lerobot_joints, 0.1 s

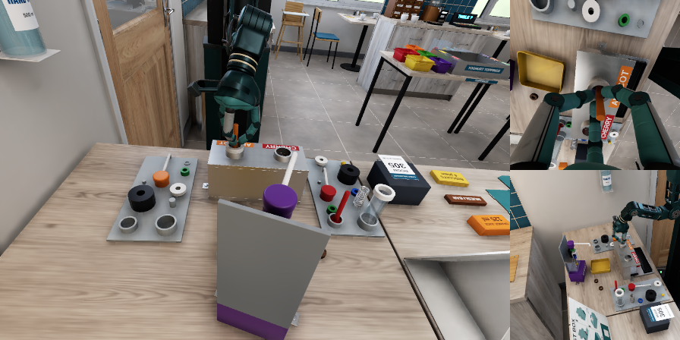R joints 0 -10 127 -17 -80 -156, 368 -31 170, 0 0 -100, -90 44 0, 14, tips 0 -11 149, 18 10 152, -13 8 152. Torso joints 802. Base. Camera 898 -80 505, -77 15 -62, 12 99 10
{"j1.pos": -0.4, "j2.pos": -10.2, "j3.pos": 126.9, "j4.pos": -17.1, "j5.pos": -80.0, "j6.pos": -156.2, "grip.pos": 10, "thumb_x.pos": 0.0, "thumb_y.pos": -10.6, "thumb_z.pos": 149.4, "index_x.pos": 17.7, "index_y.pos": 10.2, "index_z.pos": 152.4, "middle_x.pos": -13.1, "middle_y.pos": 7.6, "middle_z.pos": 151.7, "t1.pos": 802.1, "forward.pos": 0.0, "left.pos": 0.0, "turn_left.pos": 0.0}

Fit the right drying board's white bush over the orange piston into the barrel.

{"j1.pos": -0.4, "j2.pos": -9.5, "j3.pos": 128.9, "j4.pos": -17.0, "j5.pos": -82.7, "j6.pos": -157.0, "grip.pos": 12, "thumb_x.pos": 0.0, "thumb_y.pos": -15.5, "thumb_z.pos": 151.4, "index_x.pos": 16.1, "index_y.pos": 9.7, "index_z.pos": 152.4, "middle_x.pos": -15.0, "middle_y.pos": 8.9, "middle_z.pos": 152.2, "t1.pos": 802.1, "forward.pos": -0.1, "left.pos": 0.0, "turn_left.pos": 0.0}
